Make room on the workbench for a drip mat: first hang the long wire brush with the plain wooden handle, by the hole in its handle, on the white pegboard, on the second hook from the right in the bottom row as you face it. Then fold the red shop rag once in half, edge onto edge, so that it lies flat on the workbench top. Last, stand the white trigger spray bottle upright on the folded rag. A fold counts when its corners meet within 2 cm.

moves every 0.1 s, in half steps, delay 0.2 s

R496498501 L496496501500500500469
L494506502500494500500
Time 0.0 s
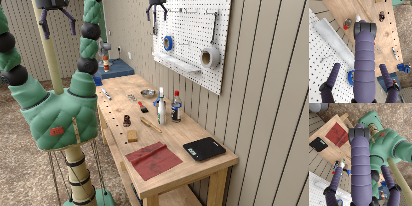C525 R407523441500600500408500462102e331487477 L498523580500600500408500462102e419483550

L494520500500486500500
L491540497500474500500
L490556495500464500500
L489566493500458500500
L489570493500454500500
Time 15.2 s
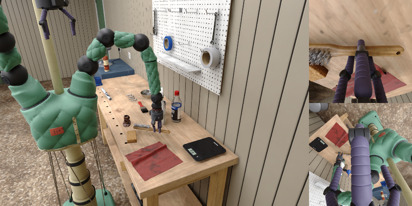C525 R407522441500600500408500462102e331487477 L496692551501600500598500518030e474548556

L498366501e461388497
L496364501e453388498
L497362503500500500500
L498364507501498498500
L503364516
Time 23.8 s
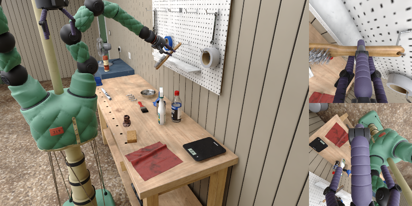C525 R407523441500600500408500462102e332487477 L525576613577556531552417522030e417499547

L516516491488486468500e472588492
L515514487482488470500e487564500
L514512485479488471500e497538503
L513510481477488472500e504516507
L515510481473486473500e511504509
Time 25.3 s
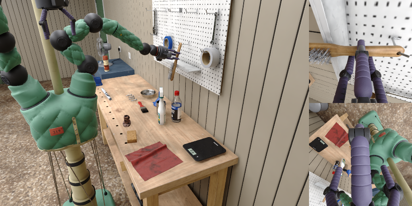C525 R407523441500600500408500462102e332487477 L533581607589528536505416554030e413520547

R506538521500494500500e495500506 L479496494e495484497
R509548522500492500460 L462490486500500500500e484478490
R513554528499492498460 L449480482498500501500e469470480
R516556531499492498460 L432476475496500507500e451460469
R516558533499490498467 L422476471494500514500
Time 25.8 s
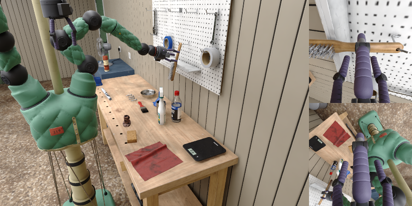C525 R410531445499600500409499458062e331487478 L529580605589528536505416554055e412516546

R516560533500490500500 L429482473489500526500
R516558531500490500500 L446490481485500534500
R514552527500492500500 L463496488486500536500
R513542523500494500500 L473500494487500533500
R511536522500494500500 L475500495488500529500e523422508
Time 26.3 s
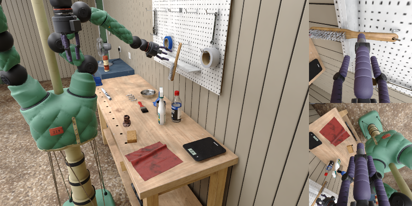C525 R414544451499600500412499452029e331486479 L516577599583544534517421559055e402506540

R508530519 L478498496489500524500e526434511
R502526514501496498500 L478498496491500519500
R501518510 L482496497493500517500
R501518510499496498500 L484496496494500514500
R502516512 L487498498494500514500
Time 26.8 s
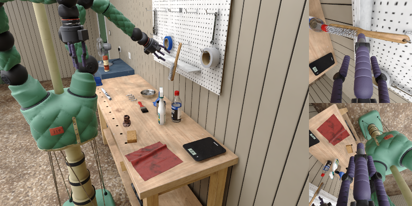C525 R417552455500600500414500448029e333487480 L512577597573561530532431565055e406490541

R503516511500496500500 L489496497493500512500
R503516511 L487498498493500512474
R503518510500498500500 L488496495495502512500
R502520512500498500500 L487498491498504513500
R502520512500496500500 L485498492498506515500
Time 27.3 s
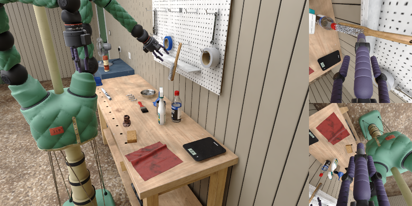C525 R418556457500600500416500447029e334487480 L509578596566570526539438568055e410482543

R503520511500496500500 L485502492496506516500
R503520511500496500500 L484502495496504516500
R507528517500496500500 L484508490501510516500
R511540524500494500500 L483520480506522519500
R513552529500492500500 L485530471510532520500
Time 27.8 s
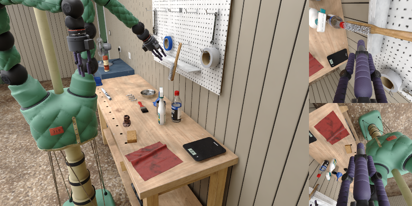C525 R420561459500600500417500444029e336487480 L507579594559578523548444568029e410481543

R516558531499490498500 L488536466514538519500
R516562531499490498500 L490538466516540518500
R518560530499490498500 L490538466517542516500
R516560531500490500500 L490538466517542516500
R516560533500490500500 L491538465517542516500
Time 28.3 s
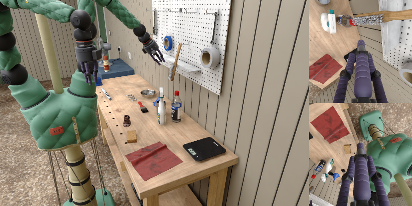C525 R424573465500600500421500439029e340489481 L505586588552584517570447548029e411481545

R516560533500492500500 L491538465515542516500
R518562532500492500500 L491538465515542516500
R518560530501492498500 L491538465515542516500
R516560531501490498500 L491536465517542514500
R516560531499490498500 L491536465517540514500
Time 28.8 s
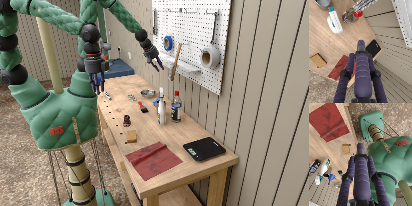C525 R428587472499600500425499434029e348491482 L503595580546588512587453516029e415482548

R516560531500490500500 L490536466517540516500
R516560531500490500500 L490538466515540516500
R518560532500492500500 L491538465515542516500
R518560532499492498500 L491538465515542516500
R516562533499492498500 L490538466517542516500
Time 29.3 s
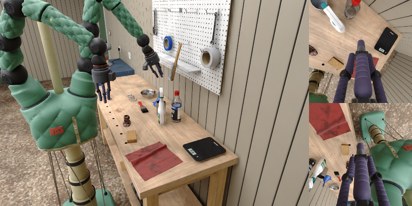C525 R433601478499600500430499429029e356496483 L502604572539591511591463483029e420483552

R516560531501490498500 L490536466517542514500
R516560531502490499500 L490536466515542514500
R516560531500490500500 L491536465512542513500
R518560532500490500500 L491538465510544514500
R518562532499490498500 L491538465510544512500
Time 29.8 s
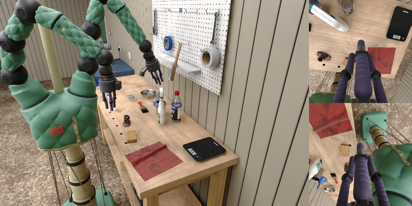C525 R437615485499600500435500424029e366501485 L500613564531594511584478451029e426486554

R518560530499492498500 L491538463507546510500
R516560531499492498500 L491538463505546511500
R516560531500492500500 L491536463503546510500
R515562529500490500500 L491538465503546510500
R514562527499490498500 L491538465503546510500
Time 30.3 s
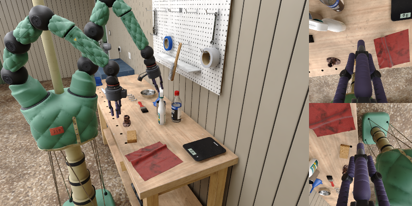C525 R442629491500600500440499420029e375509488 L499622556526596507564488424029e434489554

R514562525501492498500 L491538465503546510500
R512564526501494498500 L489536464503546511500
R511566524500494500500 L489536464503546510500
R509566522500494500500 L491536463503546510500
R510566518500494500500 L491538465503546510500
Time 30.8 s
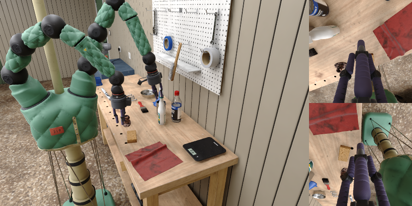C525 R446643497500600500445500416029e384518491 L498630548520598502534495406029e443493554

R507566517 L491538465503546510500
R507568515499496498500 L490538466503546510500
R504568513499496498500 L490538466503546510500
R503568511499496498500 L490538466503546510500
R503568510 L490538466503546511500
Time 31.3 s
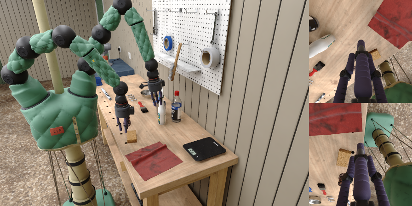C525 R448659500499600500448500414029e392529493 L497639541512599499501499400029e452499552

R502570508 L490548466503546511500
R500570506499498498500 L491564465503544510500
R499570504 L490588467503542510500
R497570503 L491610471502536508500
R497568503 L494624479502528506500
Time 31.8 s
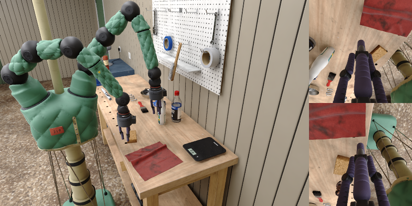C525 R449675502500600500450500413029e398541495 L496651533504600499467500406029e463507549

R496566501 L494634487501518502500
R498558501 L496634493500510500500
R496552501 L495632497
R496540501 L496614501
R496532501 L494592502
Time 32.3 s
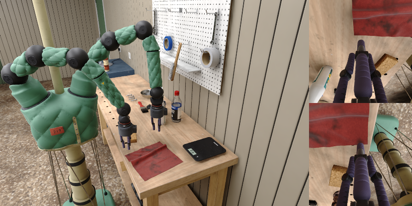C525 R449690502500600500450500413029e401554495 L495679529499600500451499413029e479530544

R496520501 L497558503501500498500
L496528501
hold
L498498501
hold
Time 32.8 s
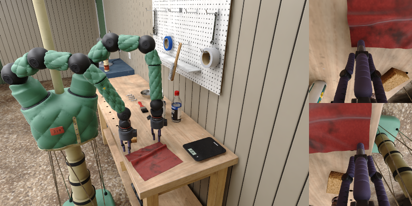C525 R449696502500600500450500413029e402560495 L495695529500600500451500413029e482548543

hold
hold
hold
R496494501
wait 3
R496498501
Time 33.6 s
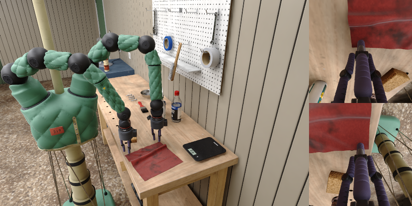C525 R449695502500600500450500413029e402560495 L495695529500600500451500413029e481549542

R497502503 L495502504
R495506504 L495506506
R495508506 L494508506
R495508506500498500500 L495508506
R497508505 L494510506
R497510505 L495510506
R497510505 L494510506500498500500
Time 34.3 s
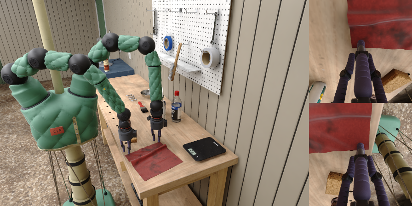C525 R449697503500600500451500413029e403561495 L495697530500600500451500413029e481550543

R497510503 L497508505
R497510503 L497510503
R496510501 L496510501
R498510501 L494510502
R498510501 L496508501
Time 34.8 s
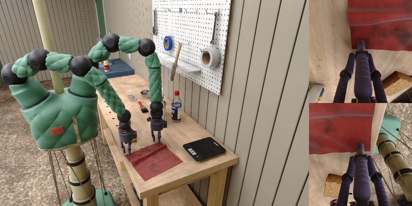C525 R449700504500600500451500413029e403564496 L495700531500600500451500413029e482553543

R498510501 L496508501
R496510501 L498508501
R498508501 L496510501
R496496501 L496498501
hold
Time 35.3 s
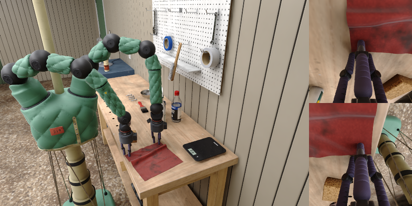C525 R449702504500600500451500413029e403567496 L495702531500600500451500413029e482555543

hold
hold
hold
hold
R498500501 L494500500
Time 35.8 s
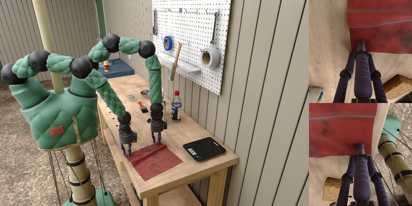C525 R449702504500600500451500413029e403567496 L495702531500600500451500413029e482555543

R498504501502500499471 L494504500500500500471
hold
hold
hold
hold
hold
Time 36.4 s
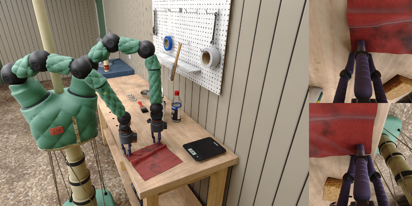C525 R449703503501600500451500413018e403567495 L495702531501600500451500413027e481556543

hold
hold
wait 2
R500482492 L501480491
R506460479498500501500 L509460481
R518436463498500499500 L521436464
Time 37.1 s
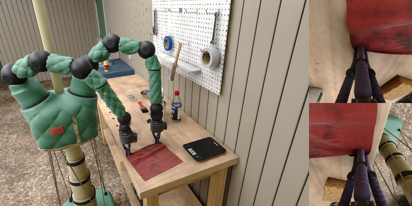C525 R449703503501600500451501413005e403567495 L495703530500600500451500413004e482556543

R525424453499500496500 L524424455
R533420442498498494500 L531420443
R538422432498498494500 L537422435
R546430423496498495500 L544432424500498500500
R549444414496500495500 L548446416
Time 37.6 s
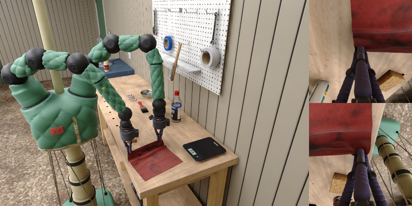C525 R454691496502600500451501413004e402558490 L499691523500600500451500413004e483545539

R553472413496500493500 L549476414
R551502413498500492500 L550504416
R545532421498498492500 L545532421
R541546429498498492500 L541546429
R536552439496498493500 L538550438498498499500
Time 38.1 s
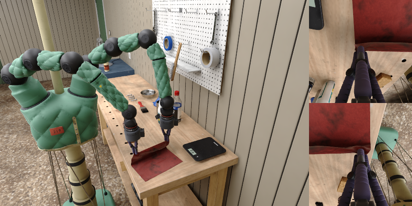C525 R465682478507600498452502412004e400557480 L510682505500600501452500412004e484541529

R533552444 L532552446
R527550452496500495500 L528548454
R525546457498500494500 L525546457
R518542463 L520540463
R516536470499500496500 L516534470
